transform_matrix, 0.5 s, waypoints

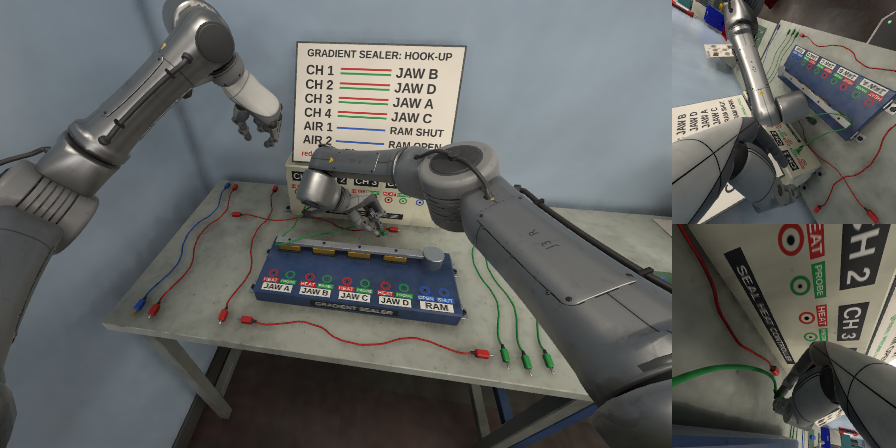R 709 -118 55, -33 -60 -73, 88 -48 1, 0, tips 17 42 132, 17 63 135, 7 47 72, -11 45 63. L 736 176 310, 46 28 -85, 5 94 34, 15, tips 15 -29 134, 16 -72 135, 7 -47 80, -11 -43 72. Base. Head 0 41. Camera 142 1 583, 75 0 -66, 0 -100 0
right matrix: 0.355 0.876 -0.327 0.709 0.634 -0.483 -0.605 -0.118 -0.687 0.008 -0.727 0.055; gripper: 0.000; thumb: 0.017 0.042 0.132; index: 0.017 0.063 0.135; middle: 0.007 0.047 0.072; ring: -0.011 0.045 0.063
left matrix: -0.889 0.050 0.456 0.736 0.196 0.940 0.279 0.176 -0.415 0.337 -0.845 0.310; gripper: 0.015; thumb: 0.015 -0.029 0.134; index: 0.016 -0.072 0.135; middle: 0.007 -0.047 0.080; ring: -0.011 -0.043 0.072
base: 0.000 0.000 0.000
head: -0.001 0.721

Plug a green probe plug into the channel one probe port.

right matrix: 0.355 0.875 -0.330 0.710 0.632 -0.484 -0.605 -0.116 -0.689 0.007 -0.725 0.066; thumb: 0.022 0.079 0.111; index: 0.027 0.019 0.108; middle: 0.007 0.048 0.068; ring: -0.011 0.046 0.060
left matrix: -0.889 0.050 0.455 0.736 0.196 0.940 0.278 0.176 -0.414 0.337 -0.846 0.310; gripper: 0.014; index: 0.016 -0.073 0.135; middle: 0.006 -0.047 0.080; ring: -0.011 -0.043 0.071
